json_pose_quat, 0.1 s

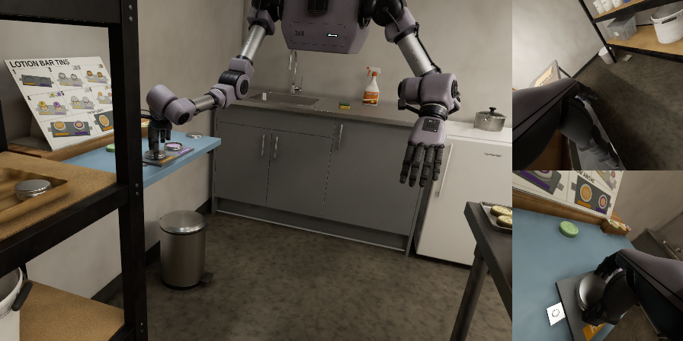R 486 -384 30, 0 0 -100, -68 -73 0, 65, tips 14 7 124, 24 86 125, 5 86 125, -12 43 56, -28 40 51. L 473 425 138, 0 0 -100, -100 0 0, 96, tips 15 12 123, 26 -105 124, 5 -106 125, -16 -106 122, -40 -102 103. Base. Camera 1428 492 424, -84 -43 -33, -48 88 7
{"right": {"position": [0.486, -0.384, 0.030], "rotation": [0.000, -0.931, 0.366, -0.001], "gripper": 0.065, "thumb": [0.014, 0.007, 0.124], "index": [0.024, 0.086, 0.125], "middle": [0.005, 0.086, 0.125], "ring": [-0.012, 0.043, 0.056], "little": [-0.028, 0.040, 0.051]}, "left": {"position": [0.473, 0.425, 0.138], "rotation": [0.000, -0.707, 0.707, 0.000], "gripper": 0.096, "thumb": [0.015, 0.012, 0.123], "index": [0.026, -0.105, 0.124], "middle": [0.005, -0.106, 0.125], "ring": [-0.016, -0.106, 0.122], "little": [-0.040, -0.102, 0.103]}, "base": [0.000, 0.000, 0.000]}

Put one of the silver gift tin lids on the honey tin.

{"right": {"position": [0.485, -0.385, 0.029], "rotation": [0.000, -0.932, 0.362, -0.001], "gripper": 0.051, "thumb": [0.014, 0.008, 0.124], "index": [0.024, 0.085, 0.125], "middle": [0.005, 0.085, 0.125], "ring": [-0.012, 0.042, 0.056], "little": [-0.027, 0.040, 0.052]}}
